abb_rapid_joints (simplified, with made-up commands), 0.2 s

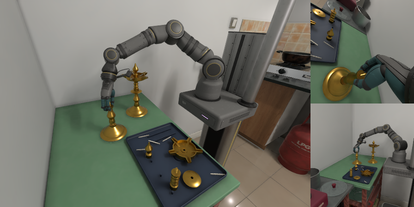R joints 46 50 43 77 -5 49 -66, 570 -80 147, -6 -9 -99, 63 77 -11, 17, tips 13 22 104, 17 52 105, 3 51 105. Torso joints 576. Base. Camera 664 483 467, -44 -76 -48, -88 48 4
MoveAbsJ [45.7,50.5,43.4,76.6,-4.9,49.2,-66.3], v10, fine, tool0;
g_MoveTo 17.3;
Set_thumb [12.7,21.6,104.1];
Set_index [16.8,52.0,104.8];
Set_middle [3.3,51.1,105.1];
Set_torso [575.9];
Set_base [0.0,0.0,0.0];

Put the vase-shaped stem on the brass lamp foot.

MoveAbsJ [45.6,50.7,43.3,76.0,-5.0,49.8,-66.4], v20, fine, tool0;
g_MoveTo 2.4;
Set_thumb [13.9,38.9,99.2];
Set_index [16.3,41.7,101.5];
Set_middle [3.7,45.5,102.9];
Set_base [0.2,-0.1,0.0];
